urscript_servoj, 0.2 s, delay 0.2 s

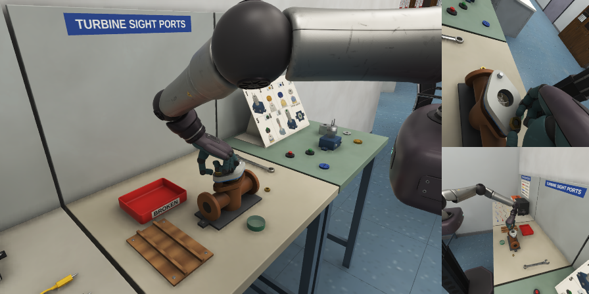R joints -44 89 -63 67 -135 -85 -55, 544 43 131, 1 0 -100, -73 -68 0, 14, tips 17 26 107, 18 67 107, 6 43 74, -10 40 66, -21 39 59. Torso joints 922. Base. Camera 121 543 505, 58 -71 -40, -78 -63 -1
servoj([-0.7610, 1.5504, -1.0981, 1.1700, -2.3574, -1.4781, -0.9519])
rq_move(218)
set_thumb([0.017, 0.026, 0.107])
set_index([0.018, 0.067, 0.107])
set_middle([0.006, 0.043, 0.074])
set_ring([-0.010, 0.040, 0.066])
set_little([-0.021, 0.039, 0.059])
set_torso([0.922])
set_base([0.000, 0.000, 0.0000])

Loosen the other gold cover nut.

servoj([-0.4786, 1.5287, -1.0112, 1.0209, -2.0170, -1.7601, -0.1402])
rq_move(217)
set_index([0.017, 0.067, 0.107])
set_middle([0.006, 0.044, 0.074])
set_base([0.000, 0.000, 0.0002])
